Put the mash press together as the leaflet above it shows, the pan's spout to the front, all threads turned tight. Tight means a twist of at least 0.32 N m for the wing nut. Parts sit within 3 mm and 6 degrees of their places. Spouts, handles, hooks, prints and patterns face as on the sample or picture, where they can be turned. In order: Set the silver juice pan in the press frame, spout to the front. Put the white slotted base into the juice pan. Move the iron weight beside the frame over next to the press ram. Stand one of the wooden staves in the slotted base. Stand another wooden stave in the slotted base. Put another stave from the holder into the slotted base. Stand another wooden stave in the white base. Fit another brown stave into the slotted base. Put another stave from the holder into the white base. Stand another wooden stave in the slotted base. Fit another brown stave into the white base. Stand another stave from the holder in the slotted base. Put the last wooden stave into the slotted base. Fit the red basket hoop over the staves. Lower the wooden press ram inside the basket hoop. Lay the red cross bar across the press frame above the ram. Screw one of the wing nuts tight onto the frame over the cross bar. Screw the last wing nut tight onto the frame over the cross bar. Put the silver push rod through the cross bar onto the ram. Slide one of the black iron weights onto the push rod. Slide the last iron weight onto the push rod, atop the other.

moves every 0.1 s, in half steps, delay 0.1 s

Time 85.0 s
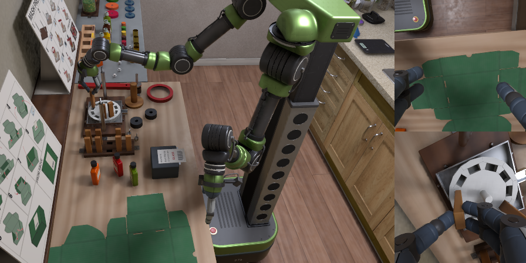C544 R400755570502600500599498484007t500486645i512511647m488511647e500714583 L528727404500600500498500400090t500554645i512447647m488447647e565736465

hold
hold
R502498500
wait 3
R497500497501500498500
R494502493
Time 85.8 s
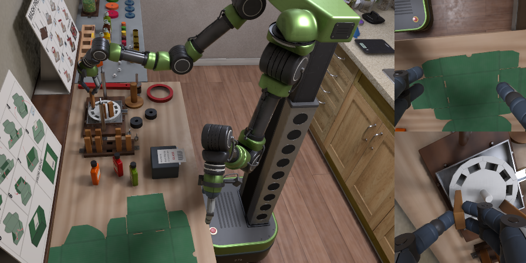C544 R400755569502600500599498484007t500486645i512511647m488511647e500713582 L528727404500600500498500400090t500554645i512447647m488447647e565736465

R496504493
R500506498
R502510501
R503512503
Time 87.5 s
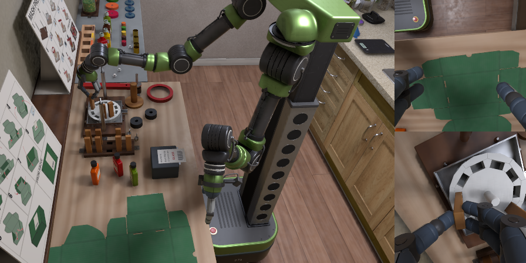C544 R399761569503600500599497484008t500486645i512511647m488511646e500713582 L528727404500600500498500400090t500554645i512447647m488447647e565736465

R502496501t500498500i500502500m500502500
R500490502t500497500i500503500m500503500
R497472503500498500500t500496500i500504500m500504500
R499454502i500504500m500504500
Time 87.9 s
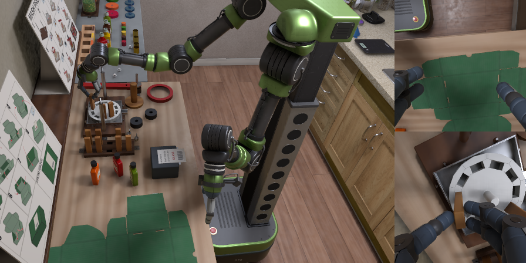C544 R399760569503600500599497484013t500483645i512514647m488514647e500713582 L528727404500600500498500400090t500554645i512447647m488447647e565736465

R515452501499502502500t500499500i500504500
R542460494496510507500
R570470477493524512500
R590474457487538515500
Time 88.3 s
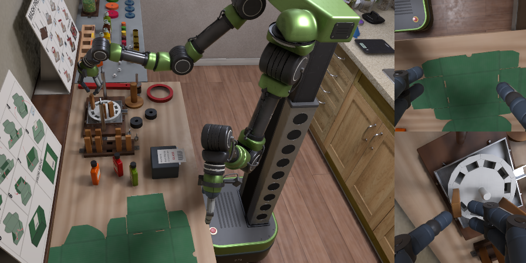C544 R402753568501600499598499482019t500481645i512518647m488517647e501714582 L528727404500600500498500400090t500554645i512447647m488447647e565736465

R601480434485552514500t500499500
R601486416481562513500
R596492403480568511500
R589498394481572513500
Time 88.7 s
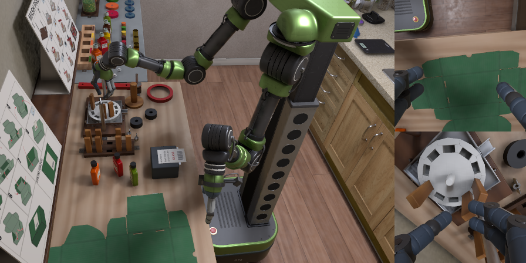C544 R418750557491599491589504454020t500481645i512518647m488518647e514724579 L528727404500600500498500400090t500554645i512447647m488447647e565736465

R579500386482572512500
R564502382483572514500
R537504380485568516500
R508508379487564515500
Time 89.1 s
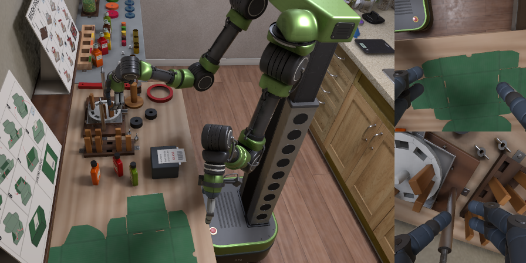C544 R430750538479597487563503422020t500481645i512518647m488518647e523727572 L528727404500600500498500400090t500554645i512447647m488447647e565736465

R477512378488562517500
R454518379487558515500
R444524390489552515500
R449530408491542513500
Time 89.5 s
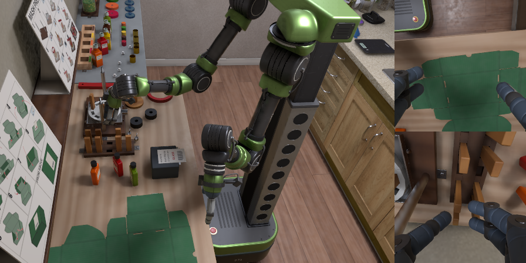C544 R424754515465593491529502404020t500481645i512518647m488518647e516717556 L528728404500600500498500400090t500554645i512447647m488447647e565736465

R464534437494530510500
R479538464
R493536487
R498532500
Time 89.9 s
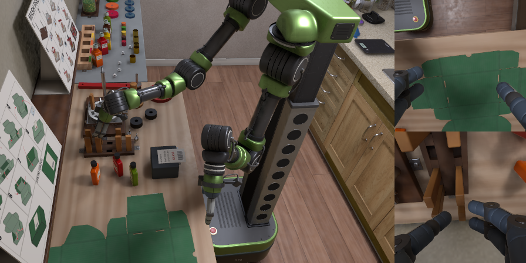C544 R419759507460591494516501401020t500481645i512518647m488518647e511708549 L528728404500600500498500400090t500554645i512447647m488447647e565736465

R503530505
R503530505
R503530503
R500526502
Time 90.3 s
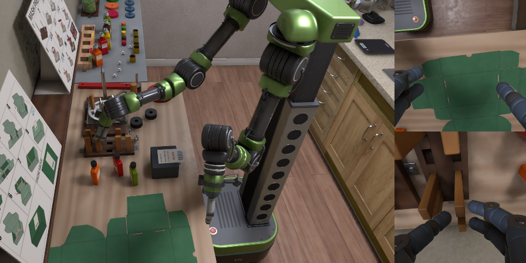C544 R419764507460591494516500401020t500481645i512518647m488518647e510708549 L528727404500600500498500400090t500554645i512447647m488447647e565736465

R500518502
hold
hold
hold
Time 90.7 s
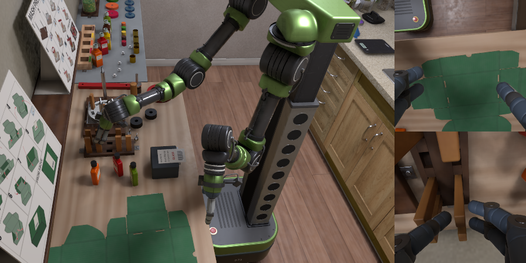C544 R419767507460591494516500401020t500481645i512518647m488518647e510707548 L528727404500600500498500400090t500554645i512447647m488447647e565736465

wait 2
Rt500505500i500494499m500495500
R503500503
Ri500494500m500495500
Rt500505500i500495500m500495500
Rt500500501i500495500m500495500
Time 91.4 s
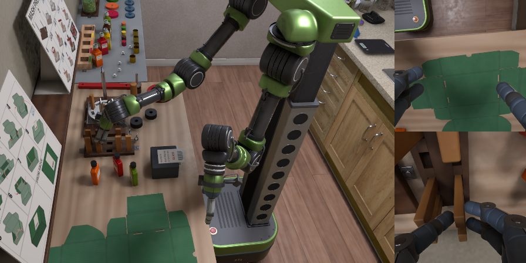C544 R419768507460591494516500401011t500485645i512513647m488513647e510707549 L528728404500600500498500400090t500554645i512447647m488447647e565736465

R502494501t500502499i500498499m500498499
R500474500500502500500t500506497i500496498m500496498
R500454500500504500500t500511495i500494497m500494497
R512442507498498500500t500511495i500492496m500492496
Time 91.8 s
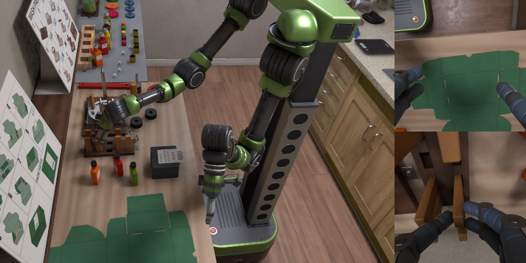C544 R419767507460591494516500401009t500485646i512512647m488512647e510707549 L528728404500600500498500400090t500554645i512447647m488447647e565736465

R529446520498488499500m500492497
R551454539500474498500
R560460560500464500500
R552466586503454503500t500509497i500491497
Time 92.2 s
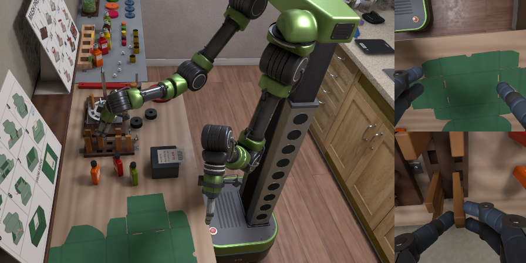C544 R422758509461592491521499402008t500487644i512512646m488512647e514713552 L528728404500600500498500400090t500554645i512447647m488447647e565736465

R537472608502448508500
R528476625502440508500
R526478634501434506500
R525480636500428502500
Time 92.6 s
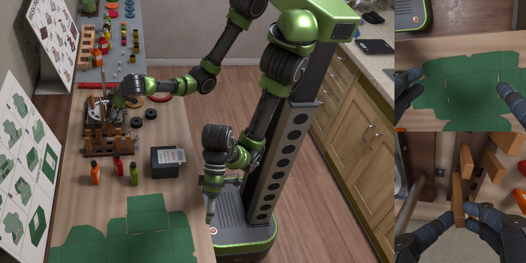C544 R429753524463591481547501412008t500486645i512511646m488512647e526727567 L528727404500600500498500400090t500554645i512447647m488447647e565736465

R523482638500422500500
R519484637499420496500
R514488634499420494500
R498492620501426496500
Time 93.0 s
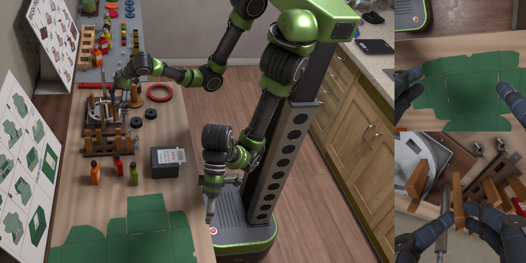C544 R433751546474591467580500439008t500486645i512511646m488512647e535734583 L528727404500600500498500400090t500554645i512447647m488447647e565736465

R483500601501434496500
R467516574501446498500
R461528553500458500500
R471526532500474500500
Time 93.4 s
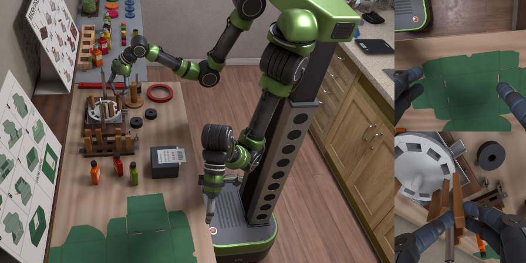C544 R432751563492591460597498474008t500486645i512511646m488512647e532734590 L528727404500600500498500400090t500554645i512447647m488447647e565736465

hold
hold
hold
hold
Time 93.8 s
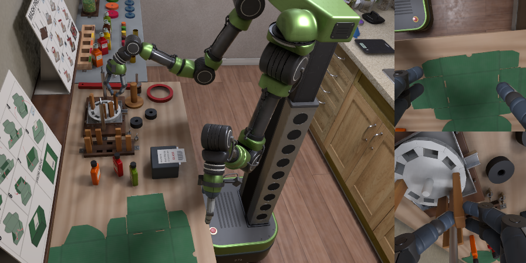C544 R428754567496591460599497485008t500486645i512511646m488512647e528733592 L528727404500600500498500400090t500554645i512447647m488447647e565736465

hold
R498504492
R498506484500498500500
R498510484
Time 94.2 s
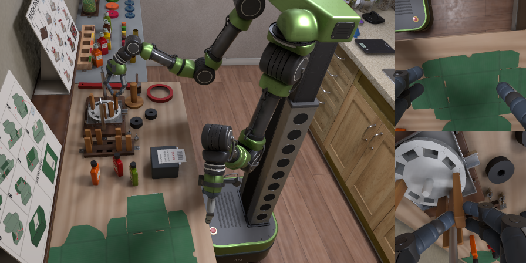C544 R428754567496591460599498485008t500486645i512511646m488512647e528733592 L528727404500600500498500400090t500554645i512447647m488447647e565736465

R500510492
R501512498
R502512500
R502514501
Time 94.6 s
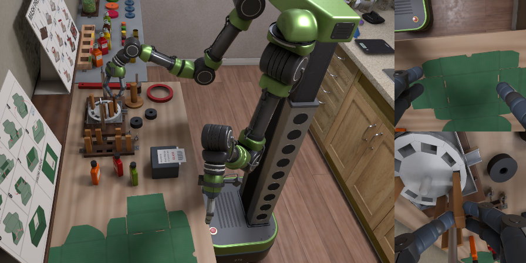C544 R427756565497591460599497486008t500486645i512511646m488512647e528733591 L528727404500600500498500400090t500554645i512447647m488447647e565736465

R502514501
hold
hold
hold
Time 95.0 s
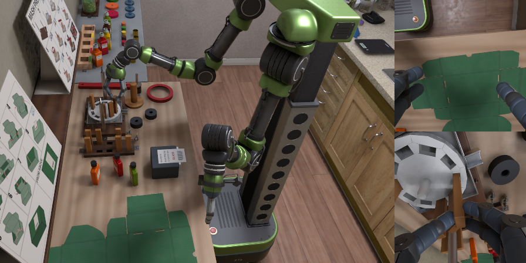C544 R427759565497591460599497486008t500486645i512511646m488512647e529733591 L528727404500600500498500400090t500554645i512447647m488447647e565736465

hold
R502510501
R502518501
R502518501
Rt500507498i500494498m500493498
